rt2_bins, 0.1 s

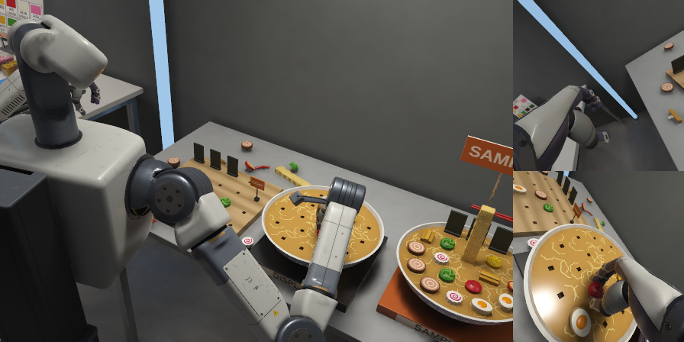R 351 -476 113, 0 0 -100, 97 24 0, 28, tips 15 25 124, 24 68 125, 6 68 125, -10 42 56, -22 42 51. L 579 326 229, 20 -2 -98, -97 9 -21, 47, tips 15 -16 124, 23 -77 125, 6 -78 125, -10 -40 66, -21 -39 59. Base. Camera -545 -528 888, 80 21 -56, 28 -96 3

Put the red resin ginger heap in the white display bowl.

0 128 128 127 128 128 128 219 128 128 128 128 127 127 128 128 128 128 128 128 128 128 128 128 128 128 128 128 128 131 128 128 128 128 128 128 128 128 128 128 128 128 128 128 128 128 128 128
